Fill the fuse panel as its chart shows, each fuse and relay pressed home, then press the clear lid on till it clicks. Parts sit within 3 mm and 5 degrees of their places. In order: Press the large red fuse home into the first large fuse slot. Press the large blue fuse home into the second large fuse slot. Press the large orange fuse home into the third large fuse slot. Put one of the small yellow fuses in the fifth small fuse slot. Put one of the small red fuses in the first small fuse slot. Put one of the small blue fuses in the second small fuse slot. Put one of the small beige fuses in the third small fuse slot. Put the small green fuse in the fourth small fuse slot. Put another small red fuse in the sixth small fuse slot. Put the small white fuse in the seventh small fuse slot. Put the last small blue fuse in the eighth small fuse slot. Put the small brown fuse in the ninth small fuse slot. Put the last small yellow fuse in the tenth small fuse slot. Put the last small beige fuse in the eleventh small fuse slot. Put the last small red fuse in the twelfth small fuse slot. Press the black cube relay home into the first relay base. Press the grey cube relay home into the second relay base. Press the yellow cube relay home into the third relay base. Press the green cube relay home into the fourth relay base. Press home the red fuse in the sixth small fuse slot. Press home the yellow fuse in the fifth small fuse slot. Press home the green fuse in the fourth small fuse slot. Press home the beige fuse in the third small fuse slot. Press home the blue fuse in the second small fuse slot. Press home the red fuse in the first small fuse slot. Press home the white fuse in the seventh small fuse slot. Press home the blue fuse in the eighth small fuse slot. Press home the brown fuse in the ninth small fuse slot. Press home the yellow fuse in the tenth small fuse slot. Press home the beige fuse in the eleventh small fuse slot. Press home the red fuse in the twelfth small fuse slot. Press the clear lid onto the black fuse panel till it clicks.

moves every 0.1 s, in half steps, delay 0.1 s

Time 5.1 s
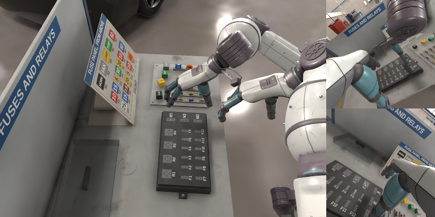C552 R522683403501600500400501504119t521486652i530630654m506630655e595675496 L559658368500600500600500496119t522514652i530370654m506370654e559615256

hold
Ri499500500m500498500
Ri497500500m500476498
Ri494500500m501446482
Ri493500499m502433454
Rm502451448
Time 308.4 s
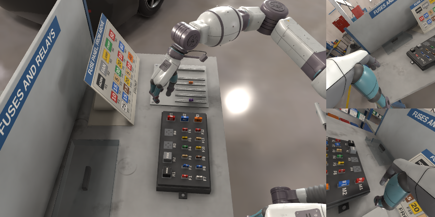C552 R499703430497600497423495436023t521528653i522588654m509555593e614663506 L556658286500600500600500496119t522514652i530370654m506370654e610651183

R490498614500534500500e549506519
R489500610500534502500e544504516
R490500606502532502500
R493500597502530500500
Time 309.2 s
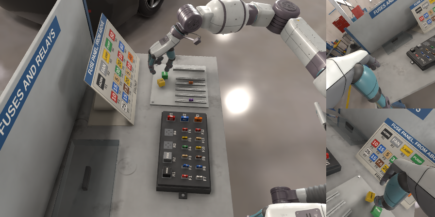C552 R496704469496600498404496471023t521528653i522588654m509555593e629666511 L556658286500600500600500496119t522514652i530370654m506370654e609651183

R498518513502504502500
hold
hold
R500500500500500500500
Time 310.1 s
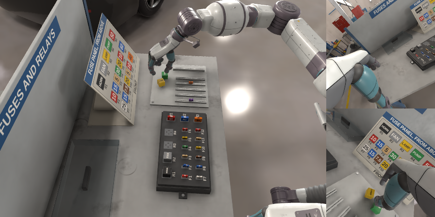C552 R496709470496600499404496474023t521528653i522588654m509555593e631668512 L556658286500600500600500496119t522514652i530370654m506370654e609651183

R509548482
R504540491
R500526498
R500514500
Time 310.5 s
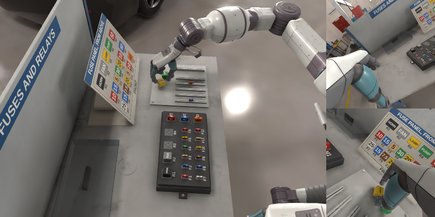C552 R498717466496600499404496474023t521528653i522588654m509555593e632669512 L556658286500600500600500496119t522514652i530370654m506370654e609651183

hold
hold
R500498500
hold
hold
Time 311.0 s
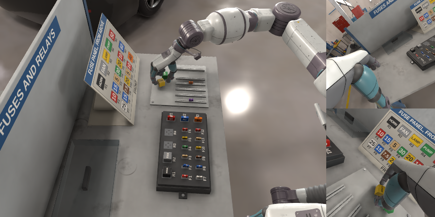C552 R498719466496600499404496474023t521528653i522588654m509555593e632669512 L556658286500600500600500496119t522514652i530370654m506370654e609651183

Rt500503500i500498500
Rt500504500i500497500
Ri500497500
Rt500503500i500497500
Rt500503500i500497500
Ri500496500
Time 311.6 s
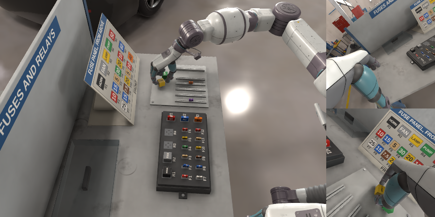C552 R498719466496600499404496474018t521532653i523585654m509555593e632669512 L556658286500600500600500496119t522514652i530370654m506370654e609651183

Rt500503500
Rt500503500i501496500
Rt500503500i501496500
Rt500501500i500499500
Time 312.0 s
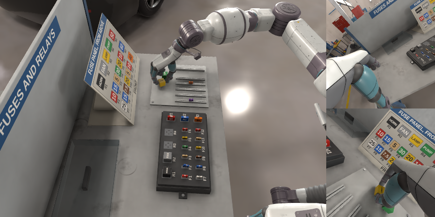C552 R498719466496600499404496474013t522535653i523581655m509555593e632669512 L556658286500600500600500496119t522514652i530370654m506370654e609651183

Rt500506498i500494498m500500498
Rt501512497i501488497m500499496
R500492500t501514496i502487496
R500476500i502487497m500500496
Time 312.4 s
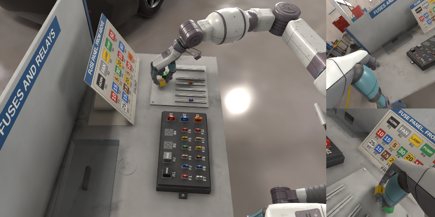C552 R498719466496600499404496474011t522536653i523580654m509554590e632669512 L556658286500600500600500496119t522514652i530370654m506370654e609651183

R500454500t501514497m500500496
R500436500i502487497m500500496
R500426490500496500500m500500496
R501422473500490500500e484478493
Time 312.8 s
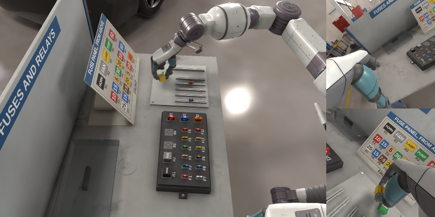C552 R498707465495600499404495473010t522537653i523580655m509554585e631667512 L556658286500600500600500496119t522514652i530370654m506370654e609651183

R504436448500482498500i502486496m500500496e478478492
R505462422500472498500e467480488
R507488403500464498500m500500497e463488487
R508498394500460500500m500501498e463490487
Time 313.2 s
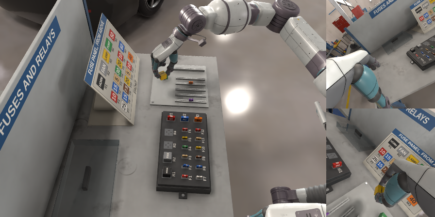C552 R499698454496600498409496459010t522537653i523580655m509554581e627664511 L556658286500600500600500496119t522514652i530370654m506370654e609651183

R510500394500460500500
R510500394498460500500
R508502394498460498500
R508502394498460498500e442490473
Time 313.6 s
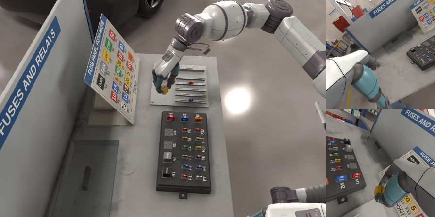C552 R501698430496600498426496433010t522537653i523580655m509555579e616663507 L556658286500600500600500496119t522514652i530370654m506370654e609651183

R507502393500460498500e439490471
R507498393500462500500e438488467
R509500392500462498500e434494464
R508500394498460498500e433496460
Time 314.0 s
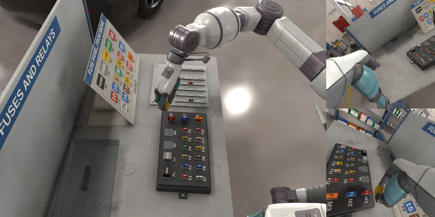C552 R502698411497600497443496418010t522537653i523580655m509555579e607661502 L556658286500600500600500496119t522514652i530370654m506370654e609651183

R508500396498460498500e433498458
R507502403498464500500e434496456
R507502413500468500500
R506506427500474500500
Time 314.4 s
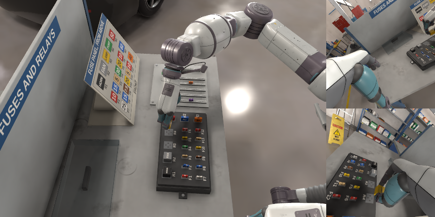C552 R503698389498600496470496405010t522537653i523580655m509555579e590660492 L556658286500600500600500496119t522514652i530370654m506370654e609651183

R504520448500480498500
R504538467498488498500
R501544484498494500500
R501538494e495510497
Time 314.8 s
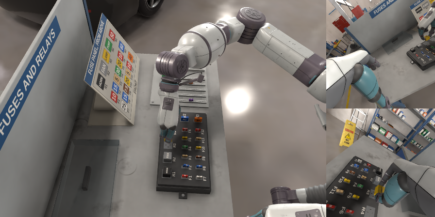C552 R504703381500600496479496402010t522537653i523580655m509555579e585662488 L556658286500600500600500496119t522514652i530370654m506370654e609651183

R502522498500498500500
R502508500
R500502500500500500500
hold
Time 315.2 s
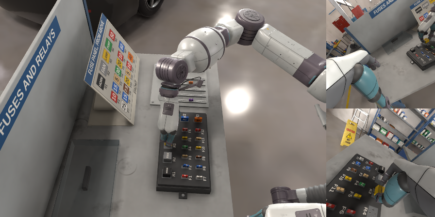C552 R504707381499600496480496402010t522537653i523580655m509555579e585663488 L556658286500600500600500496119t522514652i530370654m506370654e610651183

hold
R500500498500502500500
R501500496500504500500
R501502496500504500500
R500504498
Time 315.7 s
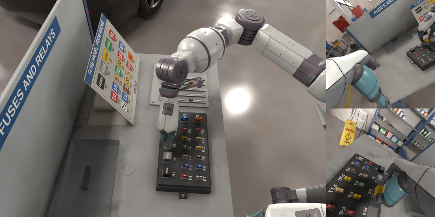C552 R504707380499600496479496402010t522537653i523580655m509555579e585663488 L556658286500600500600500496119t522514652i530370654m506370654e610651183

R500508500
R500512500
R500512500
R500512500
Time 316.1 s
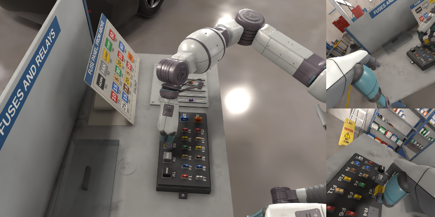C552 R504709380499600496478496403010t522537653i523580655m509555579e585664488 L556658286500600500600500496119t522514652i530370654m506370654e610651183

hold
hold
hold
R500512500t502520494i503480494
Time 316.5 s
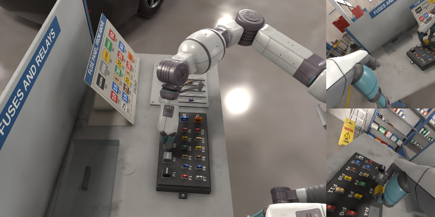C552 R504710380499600496478496403010t522537653i523580655m509555579e585664488 L556658286500600500600500496119t522514652i530370654m506370654e610651183

R500518500t502523492i504477492
R500524500t502525492i504475492m500501499
R500526498
R498530500
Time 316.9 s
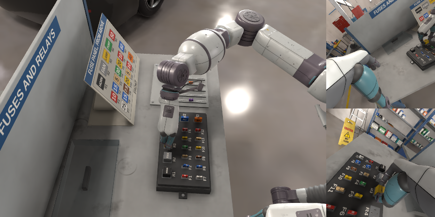C552 R504711380499600496478495403010t521538653i523579654m509556579e585665488 L557658286500600500600500496119t522514652i530370654m506370654e610651183

R498532500
R498530500
hold
hold
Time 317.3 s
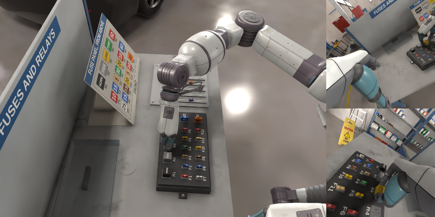C552 R504712380498600495478495403010t521538653i523579654m509556578e585666488 L557658286500600500600500496119t522514652i530370654m506370654e610651183

R498518498t502512497i502487497
R498512498t501500500i500499500
R498506498t500499500i500501500e500496500
R498498500e502490502
R500478500t500500499i500501500
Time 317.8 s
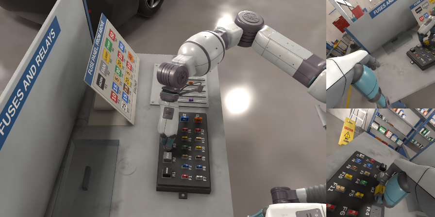C552 R504713380499600496478496403013t521535653i523580655m509556578e585666488 L556658286500600500600500496119t522514652i530370654m506370654e610651183

R500462502i500501500
R500454512500506500500t500496500i499504500m500500501
R500456529500512500500t500493501i499507500m500499506
R500470549500520500500i499506500m500500507
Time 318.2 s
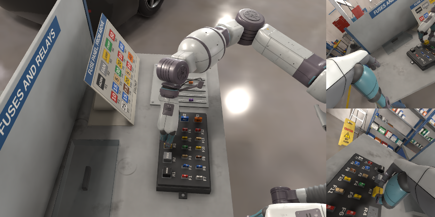C552 R504707381499600496477496403015t521535652i523583655m509556579e585663488 L556658286500600500600500496119t522514652i530370654m506370654e609651183

R498486564500524500500m500500507e548488535
R498496582500532500500m500500507e559492541
R496496595500538500500m500499503e569496548
R498500604500542500500m500500503e575506548
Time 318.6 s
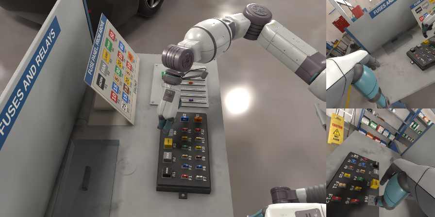C552 R504702395498600496458496409024t521528653i522589655m509555589e598661497 L556658286500600500600500496119t522514652i530370654m506370654e610651183

R499500606500542500500m500500502e576504544
R499500606500542500500e573502539
R498500604500542500500t501500500m500500502
R498500604500542502500
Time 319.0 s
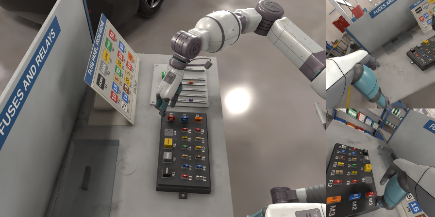C552 R504703414498600496436496423024t521528653i522589655m509555591e609662504 L556658286500600500600500496119t522514652i530370654m506370654e610651183

R497500607502542502500m500499502
R497500607502542500500
R497498607502542500500e557502519
R498500604500542500500
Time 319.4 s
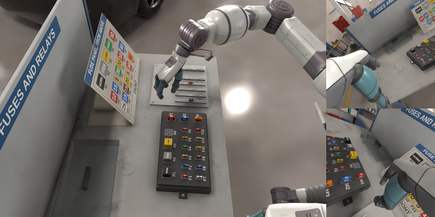C552 R503703435497600497416496445023t521528653i522589655m509554593e622664509 L556658286500600500600500496119t522514652i530370654m506370654e609651183

R498498604500542502500
R499500606502542502500
R497500607502542500500
R496502603502540500500
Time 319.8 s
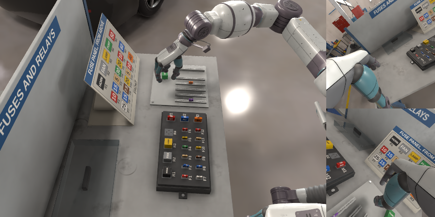C552 R503702457496600498404495472023t522528653i522589655m509554593e632666512 L556658286500600500600500496119t522514652i530370654m506370654e610651183

R497502596502538500500
R498502584502534502500
R499506566502528502500e517500503
R499518545502520500500e510500500
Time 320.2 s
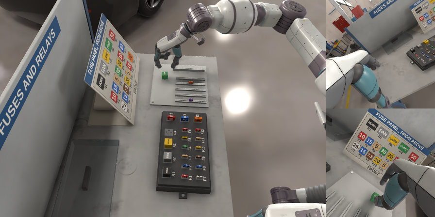C552 R503703478495600499400495501023t522528653i522589655m509554593e639668514 L556658286500600500600500496119t522514652i530370654m506370654e610651183

R497526527502512500500e508500498
R498522513
R499506504
hold
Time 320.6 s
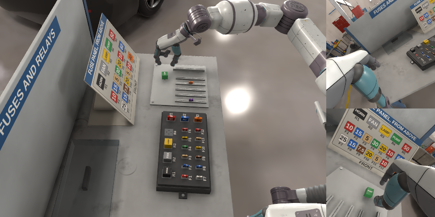C552 R503707483496600500400496509023t521528653i522589655m509554593e640668514 L556658286500600500600500496119t522514652i530370654m506370654e609651183

hold
hold
R499516486
R498532472500502500500
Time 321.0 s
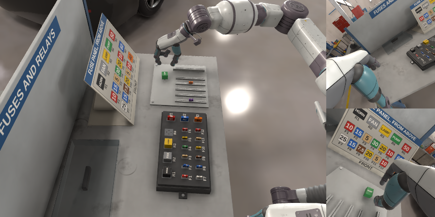C552 R503707483496600500400496508023t521528653i522589655m509554593e640668514 L556658286500600500600500496119t522514652i530370654m506370654e609651183

R498544468
R499546474500502500500
R501544485
R501536496
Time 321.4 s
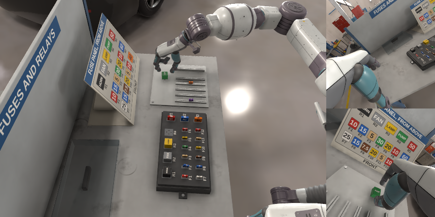C552 R502714478496600501401496510023t522528653i522589655m509554593e639669514 L556658286500600500600500496119t522514652i530370654m506370654e609651183

R500520500
R500508500
hold
hold
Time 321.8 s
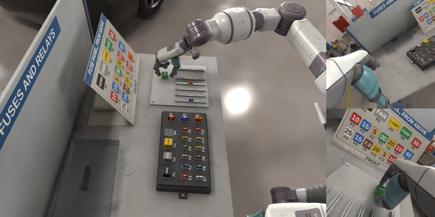C552 R502719477496600501401496510023t522528653i522589655m509554593e639670514 L556658286500600500600500496119t522514652i530370654m506370654e609651183

hold
Rt500503500i501496500
Rt500505500i501494500
hold
Rt500504500i501495500
Rt500504500i501495500
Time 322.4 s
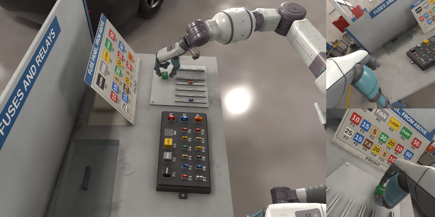C552 R502719477496600501401496510016t522532653i523583655m509554593e639670514 L556658286500600500600500496119t522514652i530370654m506370654e609651183

Ri500495500
Rt500504500i500499500
Rt500504499i500495499m500500499
Rt500510497i501489497m500500496
